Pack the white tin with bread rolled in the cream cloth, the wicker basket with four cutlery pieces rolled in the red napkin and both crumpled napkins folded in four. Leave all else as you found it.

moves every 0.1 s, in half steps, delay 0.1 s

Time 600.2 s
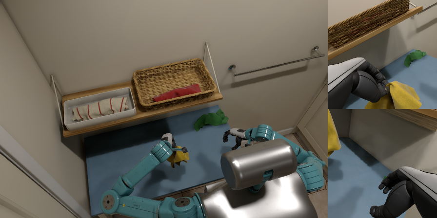C552 R576797417469593482445498584044t515517624i521576625m504576625e666783379 L502766396530595506520500402000t516458623i521443625m505445624e441755329

R481478509482502526500t500501500 L498478499
R479478509482502528500 L498478501
R479478509482502528500 L499478502
R479480509481502530500 L500478500
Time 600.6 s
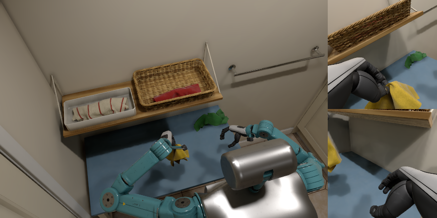C552 R571791418451582470447499585043t515518624i521576625m504576625e665784378 L502761396530595506520500402000t516458623i521443625m505445624e441753332

R479478509483502531500 L500476500
R479478509483502531500 L498476501
R477478508482502528500 L498476501
R477482508482502528500 L498478501
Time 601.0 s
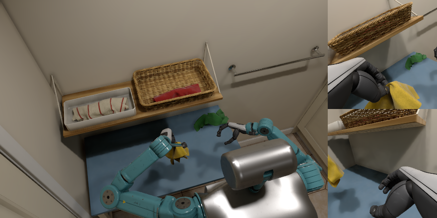C552 R566786420435565461448498585043t515518624i521576625m504576625e662787377 L501756396530595506520500402000t516458623i521443625m505445624e441751334

R479482507482502528500t500504500i500497500m500498500 L500478500
R479482507482502526500t500501500i500499500m500499500 L500480500
R481482507485502525500t500503500i500498500m500498500 L499480502
R481484507487502523500t500499500i500501500m500501500 L498482501
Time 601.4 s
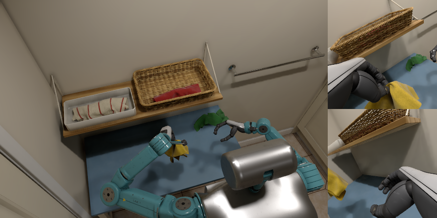C552 R561781421423546455449499586039t515520624i521574625m504574625e658791375 L501752397530595506520500402000t516458623i521443625m505445624e441749337

R482486505488502522500 L498482499
R482486503486502519500m500501500 L500484500
R484488504486502519500 L500486500
R486488504488502520500i500499500 L499486502
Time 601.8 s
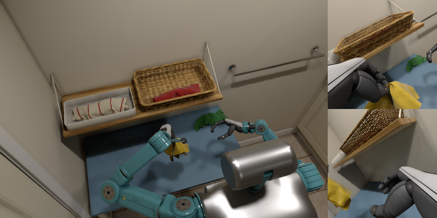C552 R557778422417529453451500587041t515519624i521575625m504575625e653794373 L501748397530595506520500402000t516458623i521443625m505445624e441747339

R486488504491500518500m500499500 L498486501
R487490503492500514500 L500488500
R491494502493500509500 L500492500
hold
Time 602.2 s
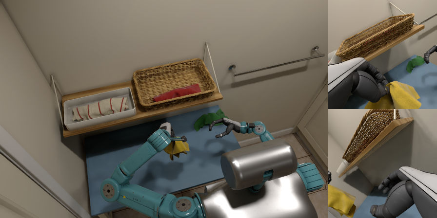C552 R555775423414517451451500587040t515519624i521574625m504574625e649796372 L501746397530595506520500402000t516458623i521443625m505445624e442746340

hold
Ri500501500
hold
hold
hold
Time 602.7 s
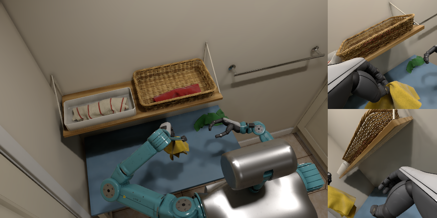C552 R555775423414517451451500587040t515519624i521574625m504574625e649796372 L501746397530595506520500402000t516458623i521443625m505445624e442746340

hold
hold
hold
hold
hold
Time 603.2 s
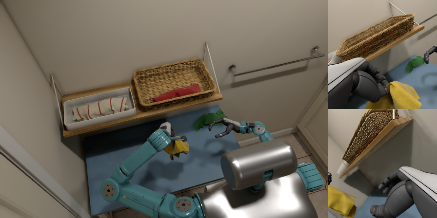C552 R555775423414517451451500587040t515519624i521575625m504574625e649796372 L501746397530595506520500402000t516458623i521443625m505445624e442746340

R491504493498508506500t500501500i500499500 L500500500499494502500
R480510488497514512500m500499500 L499498502499486502500e500482506
R474516482498518514500t500503500i500497500m500498500 L499496502498480501500e496470505
R470518481498520516500t500501500i500498500 L499496502498478501500e496464505
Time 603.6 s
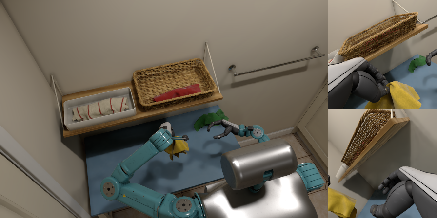C552 R551777421410511458458499591038t515520624i521573625m504573625e647799366 L501745397529595508528500404000t516458623i521443625m505445624e442742341

R467520478495522517500t500503500i500498500 L499496502499476504500e499464510
R465522476495524519500t501507499i500495499m500497499 L499494502499472504500e502464515
R461524475496526522500t500500501i500499500m500499500e461522425 L499494502499470504500e505462518
R459524474496528522500t500503500i500497500m500498500e467514433 L501494502499470504500e507460519
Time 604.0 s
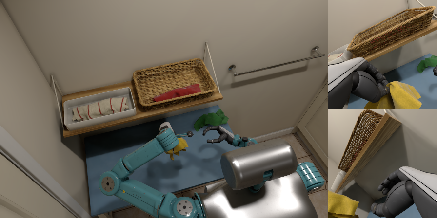C552 R543781416403495477477496597032t515524624i521570625m504571625e639805351 L500744398524596513549500413000t516458623i521443625m505445624e442735344

R459522474495526519500t499498500i500501500e476508445 L499496504499472504500e509460519
R461522477495526519500t499500500m500501500e485504465 L499496504498472501500e512462518
R465520478495524519500t500499500i500501500m500499500e496502486 L499496502498474501500e512464518
R468520481495520517500m501500500e505500505 L501496502499476502500e510464515
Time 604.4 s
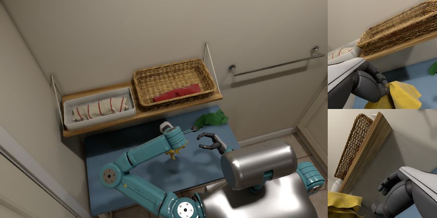C552 R535785412402482493494498600032t515524624i521570625m504571625e636806343 L500744398520597515563499423000t516458623i521444625m505445624e444727347

R473516484498518514500t501504500i500498500m500498500e501498517 L501496502499480502500
R477514485499516512500t500501500i500499500m500499500e496500513 L499496502499484502500e511476513
R486508490498510508500t500503500i500499500e494500507 L499498502499490502500
R495504496t500498500i500501500
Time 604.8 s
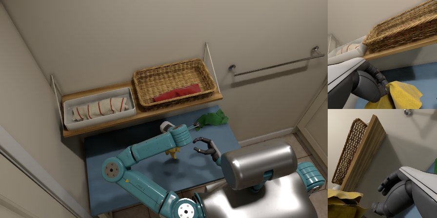C552 R531787410404473505505500600028t515526624i521569625m504569625e635806345 L500743399516597518572500431000t516458623i521444625m505445624e446722350

L500500500
Rt500498500
hold
hold
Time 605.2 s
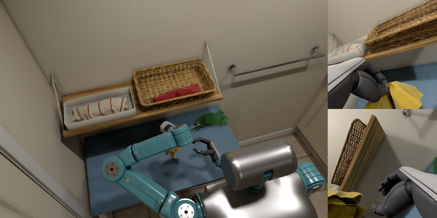C552 R531787410404474505505500600030t515524624i521570625m504569625e635806346 L500743399516597518572500431000t516458623i521444625m505445624e446722350

hold
hold
hold
hold
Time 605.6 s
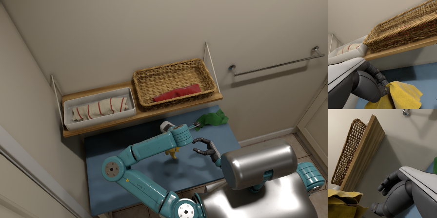C552 R531787410404474504505500600030t515524624i521570625m504569625e635806346 L500743399516597518572500431000t516458623i521444625m505445624e446722350

hold
hold
hold
R484498500499492502500t500501500
R465498499501486504500t500505499i500497500m500498500
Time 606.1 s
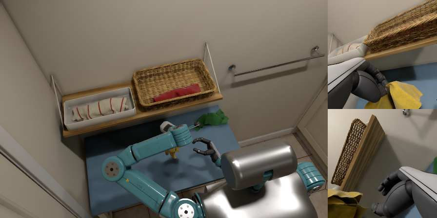C552 R530787409404473503503500600030t515524624i521570625m504569625e635806347 L500743399516597518572500431000t516458623i521444625m505445624e446722350

R455498498500482506500t500501500i500501500m499500500
R453496497498484506500t500505499i500497499m500498499
R454494495499488504500t500498500i500500501m500501500
R454492495t500498501i500500501m500500501
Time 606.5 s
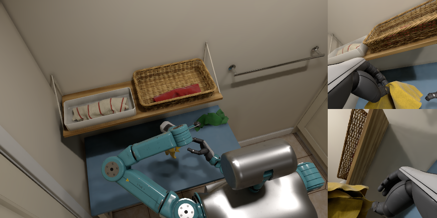C552 R520786409405469492492500600025t515528623i521568625m504568625e632804360 L500743399516597517572500431000t516458623i521444625m505445624e446722350

R461490497500496500500
R469490498
R476492497
R482492497
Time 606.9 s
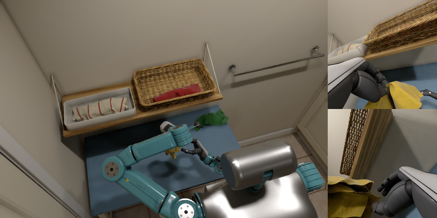C552 R513784408405469490490500599029t515525625i521569626m504568626e625804360 L500743399516597517572500431000t516458623i521444625m505445624e446722350

R490496499
hold
hold
hold
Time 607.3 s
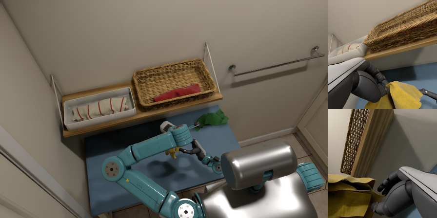C552 R512784408405469491490500599028t515525625i521569626m504568626e623804359 L500743399516597517572500431000t516458623i521444625m505445624e446722350

hold
Rt500504500i500496500m500496500
Rt500506500i500493500m500494500
Rt500506500i500493500m500494500
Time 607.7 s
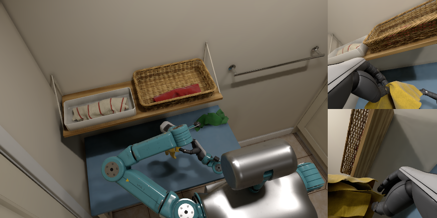C552 R512784408405469491490500600022t515528625i521565626m504565626e623804359 L500743399516597518572500431000t516458623i521444625m505445624e446722350

Rt500505500i500493500m500494500
Rt500505500i500493500m500494500
Rt500505499i500493499m500494499
Rt500506499i500493499m500494499
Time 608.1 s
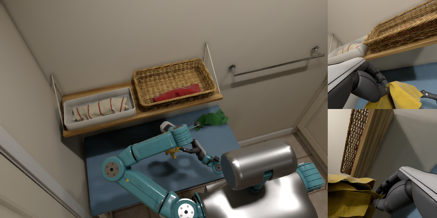C552 R512784408405469491490500600007t515534625i521556626m504557626e623804359 L500743399516597518572500431000t516458623i521444625m505445624e446722350

Rt500505500i500494500m500494500
Ri500495500m500495500
Rt500504500i500494499m500495500
Rt500505500m500494500
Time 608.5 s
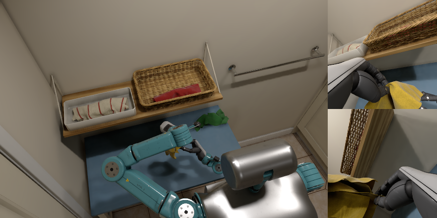C552 R512784408405469491490500600000t515538625i522551626m504550626e623804359 L500743399516597518572500431000t516458623i521444625m505445624e446722350

Rt500507500
Rt501510497i498492497m501497498
Rt503525489i497482492m501492495
Rt505538480i496473486m502487492
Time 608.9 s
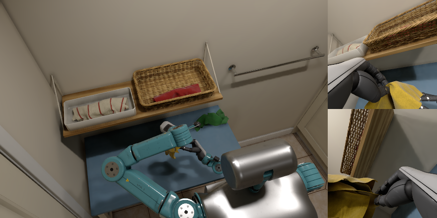C552 R512784408405469491490500600000t514539625i521551626m504549626e623804359 L500743399516597518572500431000t516458623i521444625m505445624e446722350

Rt507541477i496471484m502486491
Ri496473485
Rt508536479m503487492
hold
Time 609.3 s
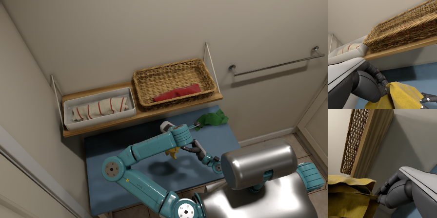C552 R512784408405469491490500600000t512543624i521547624m503548625e623804359 L500743399516597518572500431000t516458623i521444625m505445624e446722350

hold
hold
hold
hold
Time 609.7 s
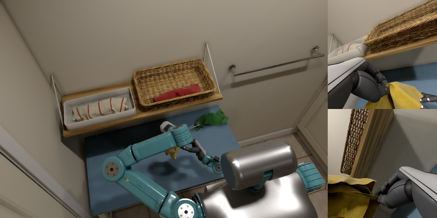C552 R512784408405469491490500600000t512543624i522547624m503548625e623804359 L500743399516597517572500431000t516458623i521444625m505445624e446722350

hold
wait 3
Re492504483
Re485506471
Re486506469
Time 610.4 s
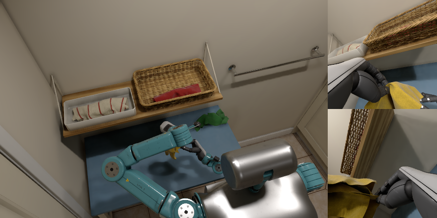C552 R512784408405469491490500600000t512543624i522547624m503548625e622805356 L500743399516597517572500431000t516458623i521444625m505445624e446722350

hold
Re489502480
hold
Re490502483
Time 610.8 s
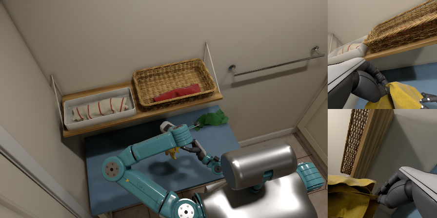C552 R512784408405469491490500600000t512543624i522547624m503548625e620806352 L500743399516597518572500431000t516458623i521444625m505445624e446722350

hold
hold
Re492500485
R502498501501500496500
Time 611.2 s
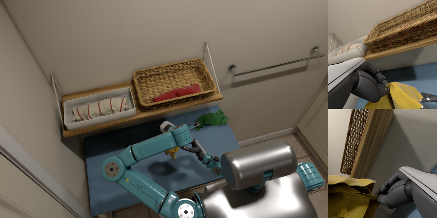C552 R512784408405469491490500600000t512543624i522547624m503548625e619806350 L500743399516597517572500431000t516458623i521444625m505445624e446722350

R510494503501496490500 L496504499501504498500e492496485
R516488509502492484500 L496506499503506497500e484496475
R518484509503490482500 L496506499505508495500
R518482509503490480500 L496506499505510495500e482502468
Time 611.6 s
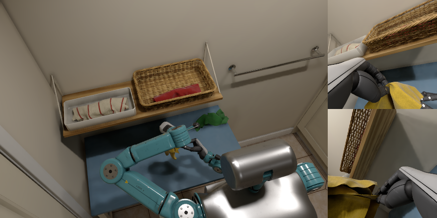C552 R514782409403479486486500599000t512544624i522547624m503548625e624806355 L500744399519596519569500428000t516458623i521444625m505445624e444722346

R519482507504490478500 L494508500504510495500
R520480510505490474500 L492508500504510495500
R520478512506490472500 L494512500506512493500
R520474512506488472500 L494512500506512493500
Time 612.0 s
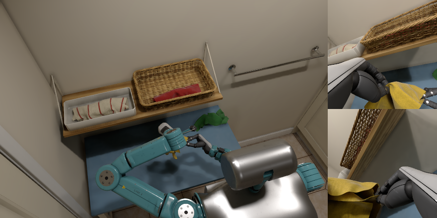C552 R518779410402494480480500598000t512544623i522547625m503548625e633802367 L498746399523595520564500424000t516458623i521444625m505445624e440724339

R520472510506488471500 L494512500506514493500
R523470508507488467500t508535480 L494514500507514491500
R523468508510490465500 L494516500505516491500
R519466507512490464500 L496516501505516491500
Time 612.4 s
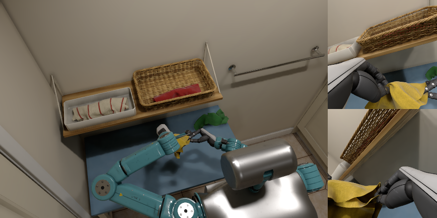C552 R523773412406520472471501596000t512544623i522547624m503548625e640792384 L497749399532593521555500416000t516458623i521443625m505445624e437728331

R516464509514490464500 L495518503505516489500
R515464506514490464500 L495518503505516489500
R515462506515490463500 L495520503505518489500
R513462504515492463500 L497520503506518487500
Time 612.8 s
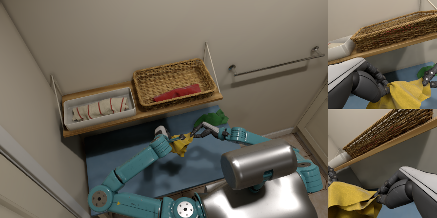C552 R526768413415543469465500594000t512544623i522547624m503549626e641778399 L497752400540590520546499411000t516458623i521443625m505445624e435731321

R512462503514492464500 L497520503506516487500
R510462503514492464500 L499520502503516488500
R508462502514492466500 L499522502503516488500
R506464502513494468500 L499522504503516488500
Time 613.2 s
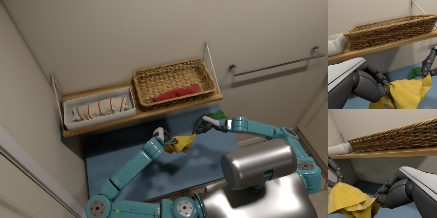C552 R529760414431566470460500592000t512545623i522546624m503549626e636763409 L497756400550585517534499406000t516458623i521443625m505445624e434733314

R506466500514494471500 L499520502503514488500
R504468499514496471500 L499518502503512490500
R504470499512496472500 L501518502505512491500
R502472499511496474500 L501518502505512491500
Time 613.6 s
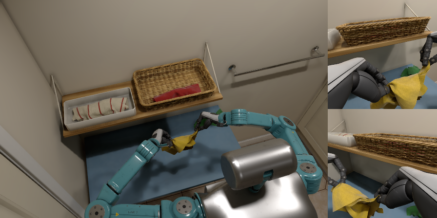C552 R531754414448582476457500590000t512545623i522546624m503549626e629750415 L498760400558581513524499403000t516458623i521443625m505445624e434734310

R502474499511496476500 L499516502503512490500
R501478498510498480500 L499514502502510492500
R500488500 L499508502
hold
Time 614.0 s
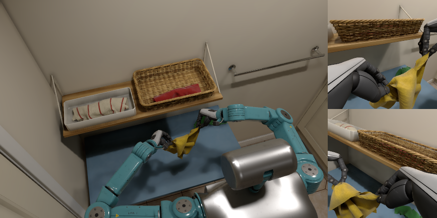C552 R532749414462591481455500589000t511545623i521546624m503549626e624742416 L498763401563577511517500401000t516458623i521443625m505445624e434735309

hold
hold
hold
Lt504470484i499521490m500509495
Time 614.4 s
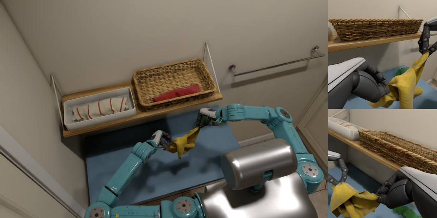C552 R532749414462591481455500589000t511545623i521546624m503550626e624742416 L498763401563577511517500401000t516458623i521443625m505445624e434735309

Lt502486493i500509495m500501498
Lt500509500i500493500m500489500
Lt499521502i500485501m500484501
Lt499523502i500483501m500485501
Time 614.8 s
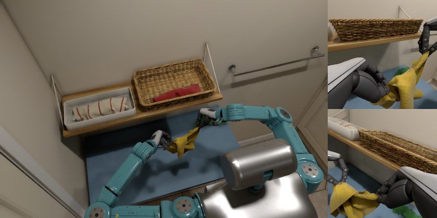C552 R532749414462591481455500589000t511545623i522546624m503550626e624742416 L498763401563577511517500401015t516465623i521437625m504435625e434735309

Lt500515502i500490501m500492501
Lt500505500i500497500m500498500
hold
Lt500499500
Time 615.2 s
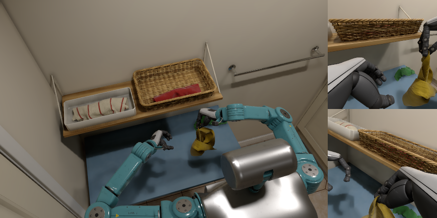C552 R532749414462591481455500589000t511545623i521546624m503550626e624742416 L498763401563577511517500401037t515480624i521427625m504427625e434735309

Rm503484491
hold
hold
hold
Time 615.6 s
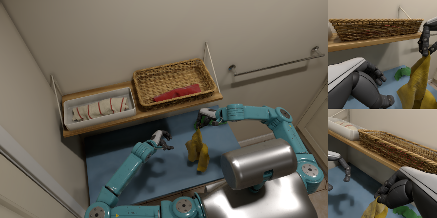C552 R532749414462591481455500589000t510545623i521545624m502550627e624742416 L498763401563577511517500401037t515479624i521427625m504427625e434735309

hold
hold
hold
hold
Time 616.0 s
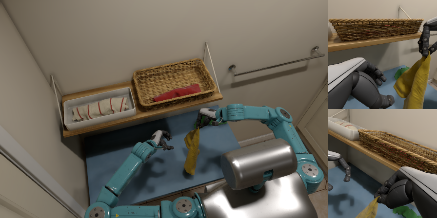C552 R532749414462591481455500589000t510545623i521545624m502551627e624742416 L498763401563577511517500401037t515479624i521427625m504427625e434735309

Ri496478487
hold
hold
hold
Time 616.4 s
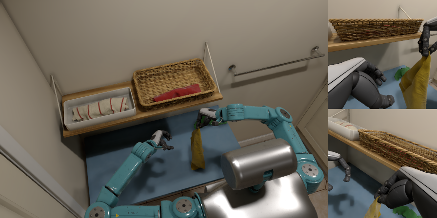C552 R532749414462591481455500589000t510546623i521545624m502551627e624742416 L498763401563577511517500401037t515479624i521427625m504427625e434735309

hold
hold
hold
hold
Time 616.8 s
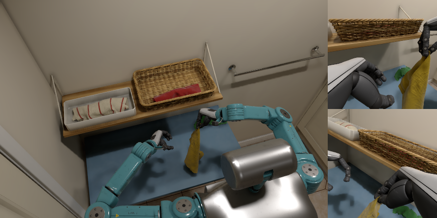C552 R532749414462591481455500589000t510546623i521545624m502551627e624742416 L498763401563577511517500401037t515479624i521427625m504427625e434735309

hold
hold
hold
hold
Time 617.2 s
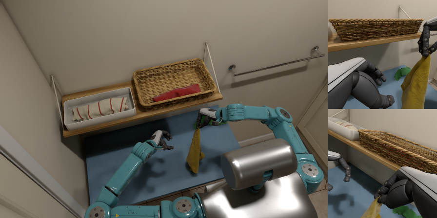C552 R532749414462591481455500589000t510546623i521545624m502551627e624742416 L498763401563577511517500401037t515479624i521427625m504427625e434735309

hold
hold
hold
hold
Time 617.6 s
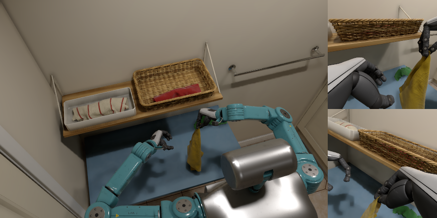C552 R532749414462591481455500589000t510546623i521545624m502551627e624742416 L498763401563577511517500401037t515479624i521427625m504427625e434735309

hold
hold
hold
hold
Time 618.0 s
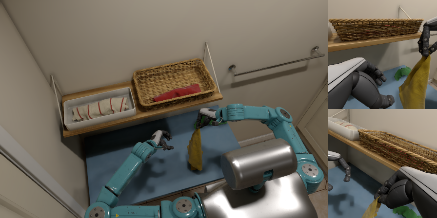C552 R532749414462591481455500589000t510546623i521545624m502551627e624742416 L498763401563577511517500401037t515479624i521427625m504427625e434735309

hold
hold
hold
hold
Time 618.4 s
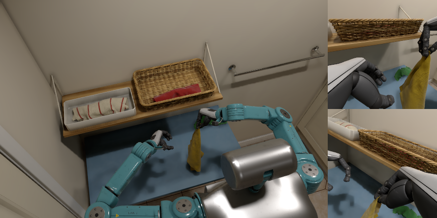C552 R532749414462591481455500589000t510546623i521545624m502551627e624742416 L498763401563577511517500401037t515479624i521427625m504427625e434735309

hold
hold
hold
hold
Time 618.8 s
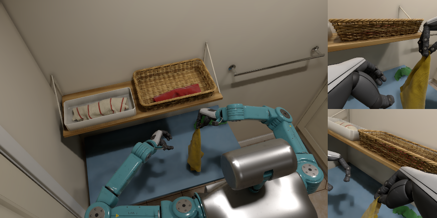C552 R532749414462591481455500589000t510546623i521545624m502551627e624742416 L498763401563577511517500401037t515479624i521427625m504427625e434735309

hold
hold
hold
hold
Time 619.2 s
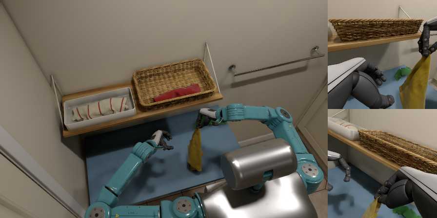C552 R532749414462591481455500589000t510546623i521545624m502551627e624742416 L498763401563577511517500401037t515479624i521427625m504427625e434735309

hold
R506494502504500493500
R512490503508500486500
R514488502512502480500
R514488502512502478500
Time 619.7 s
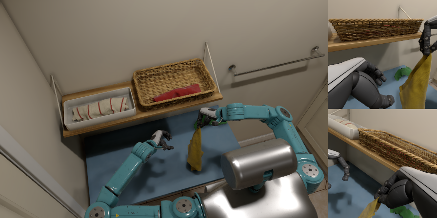C552 R534748415468594484455500589000t510546623i521544624m502551627e623737417 L498763401563577511517500401037t515479624i521427625m504427625e434735309

R516486502510502478500t510533481
R518486503511502476500e494442500
R518484503513502475500e494430498
R520482503516502473500e493424494
